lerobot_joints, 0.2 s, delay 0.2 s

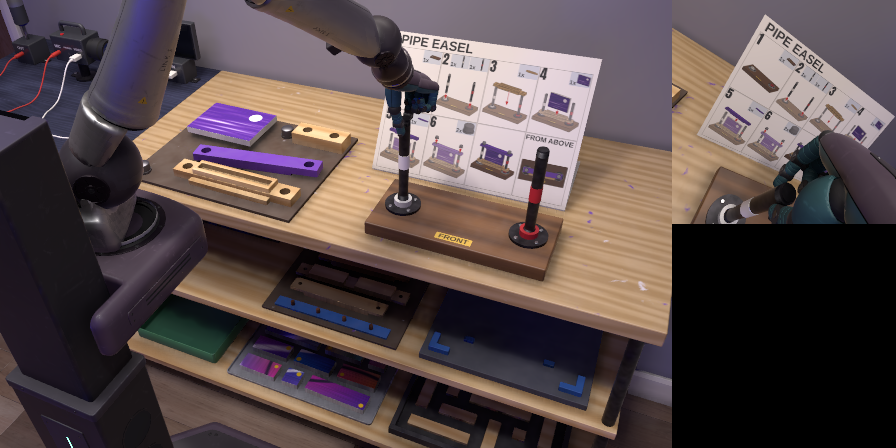R joints 63 30 28 101 13 20 -42, 506 -296 217, 0 0 -100, 98 -20 0, 7, tips 12 31 125, 19 60 126, 6 45 69, -10 42 62, -22 40 56. Torso joints 756. Base. Camera -499 -653 847, 69 35 -63, 42 -91 -4
{"j1.pos": 62.6, "j2.pos": 30.3, "j3.pos": 27.8, "j4.pos": 100.6, "j5.pos": 13.5, "j6.pos": 20.0, "j7.pos": -42.3, "grip.pos": 7, "thumb_x.pos": 12.2, "thumb_y.pos": 30.9, "thumb_z.pos": 124.9, "index_x.pos": 19.1, "index_y.pos": 60.2, "index_z.pos": 125.9, "middle_x.pos": 6.5, "middle_y.pos": 45.0, "middle_z.pos": 69.3, "ring_x.pos": -9.9, "ring_y.pos": 42.0, "ring_z.pos": 61.8, "little_x.pos": -21.9, "little_y.pos": 40.2, "little_z.pos": 56.3, "t1.pos": 756.2, "forward.pos": 0.0, "left.pos": 0.0, "turn_left.pos": 0.0}

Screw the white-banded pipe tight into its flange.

{"j1.pos": 62.6, "j2.pos": 30.3, "j3.pos": 27.7, "j4.pos": 100.6, "j5.pos": 13.5, "j6.pos": 20.0, "j7.pos": -42.2, "grip.pos": 11, "thumb_x.pos": 16.5, "thumb_y.pos": 27.7, "thumb_z.pos": 124.4, "index_x.pos": 15.1, "index_y.pos": 65.1, "index_z.pos": 125.5, "middle_x.pos": 6.5, "middle_y.pos": 45.0, "middle_z.pos": 68.4, "ring_x.pos": -9.9, "ring_y.pos": 42.0, "ring_z.pos": 61.8, "little_x.pos": -21.6, "little_y.pos": 40.2, "little_z.pos": 56.4, "t1.pos": 756.2, "forward.pos": -0.1, "left.pos": 0.0, "turn_left.pos": 0.0}
